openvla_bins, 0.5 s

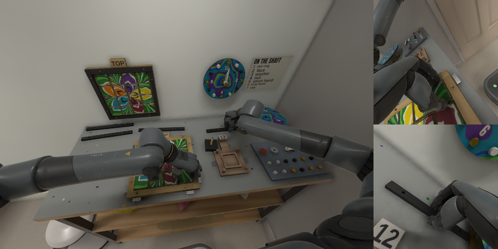R 226 15 755, 0 72 69, -13 -69 71, 18, tips 17 28 124, 25 61 125, 6 62 125, -13 40 67. L 2 198 534, -1 73 68, -99 6 -8, 42, tips 17 -10 124, 26 -71 124, 6 -67 123, -14 -43 57. Base. Camera 548, 0 -72 -69

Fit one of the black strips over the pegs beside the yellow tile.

124 126 126 128 128 128 1 129 135 126 128 125 127 128 125 127 128 128 126 89 102 133 129 99 100 158 128 128 128 129 120 128 128 118 129 128 130 135 128 128 128
